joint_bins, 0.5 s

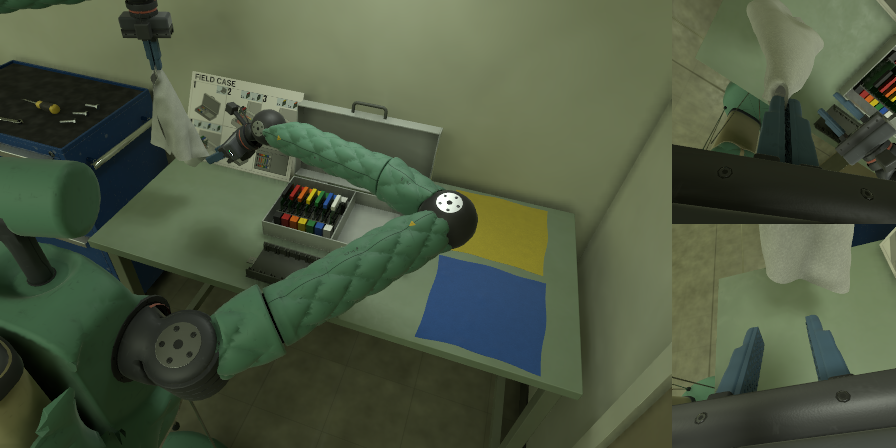R joints 107 46 -95 121 -55 39 153, 637 35 1107, -1 81 -59, 100 1 0, 39. L joints 148 39 -120 100 134 -94 75, 664 186 1324, -1 0 -100, 41 -91 0, 2. Torso joints 563. Base. Camera -252 -603 1835, 70 22 -68, 33 -94 3

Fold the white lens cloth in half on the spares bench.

128 127 129 128 128 126 129 91 127 128 129 129 127 128 200 11 129 128 128 128
